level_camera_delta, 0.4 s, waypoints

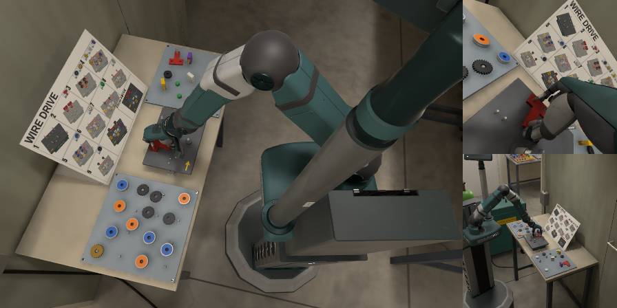R -197 902 420, 3 100 8, -98 1 20, 43, tips 15 7 124, 15 85 125, 6 44 65. Base. Camera 1827, 4 92 39, 100 -5 0

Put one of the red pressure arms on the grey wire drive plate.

R500500500500500500501t500498500i500502500m500500500 B500500500
